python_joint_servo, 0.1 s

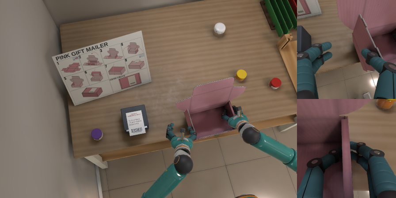R joints 33 32 -28 109 4 -80 139, 556 -211 829, 71 -10 -70, -12 -99 3, 5, tips 0 -12 145, 12 10 147, -12 10 147. L joints 46 34 -31 120 27 -81 124, 533 73 945, 68 -31 -66, -42 -91 0, 62, tips 0 40 145, 12 -39 147, -12 -39 146. Torso joints 472. Base. Camera 308 309 2146, 32 -12 -94, -35 -94 0
right.servo_j([0.581, 0.558, -0.495, 1.905, 0.076, -1.399, 2.422])
right.gripper.move(0.005)
right.move_thumb(0.000, -0.012, 0.145)
right.move_index(0.012, 0.010, 0.147)
right.move_middle(-0.012, 0.010, 0.147)
left.servo_j([0.810, 0.588, -0.536, 2.089, 0.475, -1.420, 2.162])
left.gripper.move(0.062)
left.move_thumb(0.000, 0.040, 0.145)
left.move_index(0.012, -0.039, 0.147)
left.move_middle(-0.012, -0.039, 0.146)
torso.move(0.472)
base.move(0.000, 0.000, 0.000)

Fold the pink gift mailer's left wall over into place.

right.servo_j([0.558, 0.555, -0.513, 1.896, 0.017, -1.354, 2.446])
right.gripper.move(0.000)
right.move_thumb(0.000, -0.002, 0.141)
right.move_index(0.012, 0.003, 0.143)
right.move_middle(-0.012, 0.003, 0.143)
left.servo_j([0.894, 0.454, -0.566, 2.028, 0.392, -1.603, 2.315])
left.move_index(0.012, -0.039, 0.146)
